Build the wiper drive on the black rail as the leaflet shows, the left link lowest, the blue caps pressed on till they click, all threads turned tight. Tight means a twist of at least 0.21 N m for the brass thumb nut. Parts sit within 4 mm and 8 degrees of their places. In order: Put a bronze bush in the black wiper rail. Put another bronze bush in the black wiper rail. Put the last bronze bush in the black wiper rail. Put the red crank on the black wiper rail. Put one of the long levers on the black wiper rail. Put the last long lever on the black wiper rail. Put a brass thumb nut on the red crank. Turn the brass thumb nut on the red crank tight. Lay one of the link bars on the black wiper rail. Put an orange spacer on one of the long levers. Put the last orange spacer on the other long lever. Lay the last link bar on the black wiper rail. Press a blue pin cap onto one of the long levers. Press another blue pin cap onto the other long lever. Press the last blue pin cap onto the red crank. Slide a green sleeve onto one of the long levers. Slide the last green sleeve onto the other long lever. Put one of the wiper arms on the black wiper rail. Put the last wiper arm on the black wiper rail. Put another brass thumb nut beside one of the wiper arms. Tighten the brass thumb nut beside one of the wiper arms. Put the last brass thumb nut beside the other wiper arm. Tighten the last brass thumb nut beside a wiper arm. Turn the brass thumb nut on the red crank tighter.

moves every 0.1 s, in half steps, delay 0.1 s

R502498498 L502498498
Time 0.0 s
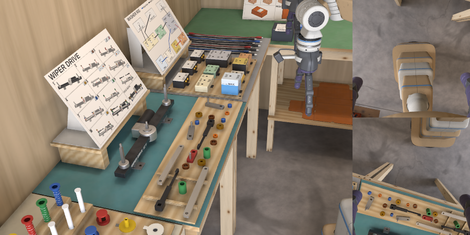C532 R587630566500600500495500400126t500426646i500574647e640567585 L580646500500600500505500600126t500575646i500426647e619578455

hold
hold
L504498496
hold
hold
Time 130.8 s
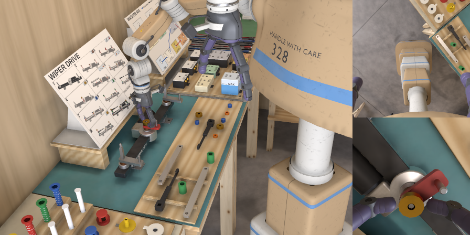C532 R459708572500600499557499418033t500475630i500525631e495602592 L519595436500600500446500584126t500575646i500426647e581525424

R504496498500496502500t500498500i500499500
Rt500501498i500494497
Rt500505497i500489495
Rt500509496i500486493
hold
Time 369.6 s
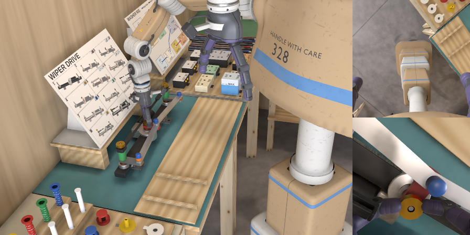C532 R460709572502600495522494403022t500481628i500519629e492596590 L519595436500600500446500584126t500575646i500426647e580525424

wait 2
Rt500513493i500478487
Rt500505498i500491497
R500494498502502500500t500499500i500501500
Rt500497500i500503500
Rt500496500i500503500
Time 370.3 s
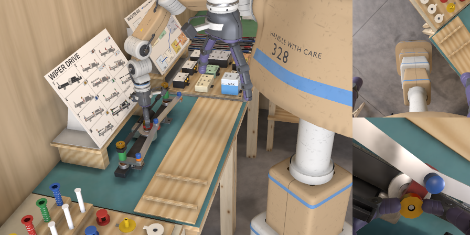C532 R459708572501600495516495401023t500480629i500520630e492596591 L519595436500600500446500584126t500575646i500426647e580525424

R502496498
Ri500501500
Ri500501500
Rt500499501i500502501
hold
R504498498500498500500t500499501e490496490
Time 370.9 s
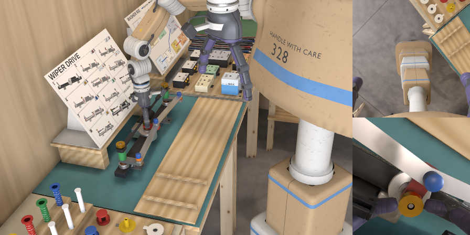C532 R459708571501600495516495401031t500476629i500524630e492596590 L519595436500600500446500584126t500575646i500426647e580525424

R504498498500484500500e494496492
R502496500500470500500
R502496502500466500500
R504496500500466500500
R504496500500466500500
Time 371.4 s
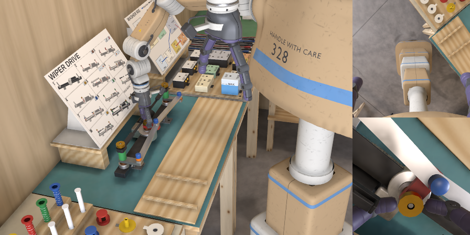C532 R459708571502600495536495407033t500475630i500524631e491596589 L519595436500600500446500584126t500575646i500426647e580525424

R504496498500470500500
R502496498500480500500
hold
R504496500
Rt500506500i500495500
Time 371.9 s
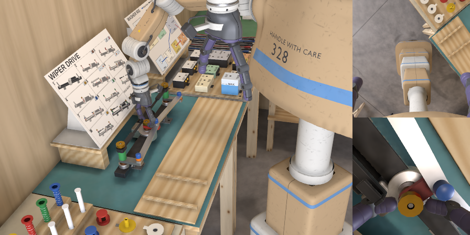C532 R459708571503600495552494415033t500475630i500524631e490596589 L519595436500600500446500584126t500575646i500426647e580525424

hold
Ri500495500
Rt500499499i500499499
Rt500506496i500488494
Rt500514491i500477486
R502496498500504502500t500520488i500471480
R502494500500516502500t500519489i500473482
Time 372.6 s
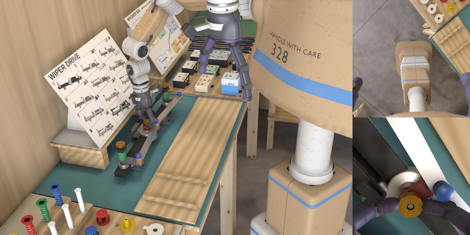C532 R459709571503600496552494415024t500478629i500519630e490596589 L519595436500600500446500584126t500575646i500426647e580525424

R502494498500530500500t500518491i500474484
R500494498500536500500t500518490i500473483
R500494498500534500500t500518490i500472482
R502494498500534500500
R502494498500530500500
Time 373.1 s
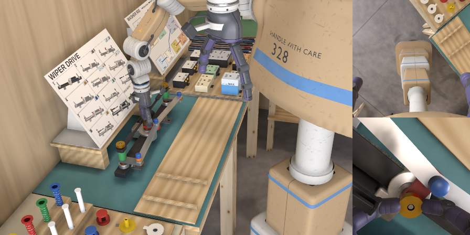C532 R459709571502600495530495405022t500480629i500518629e491596590 L519595436500600500446500584126t500575646i500426647e580525424

R504494500500520500500
hold
hold
hold
hold
hold
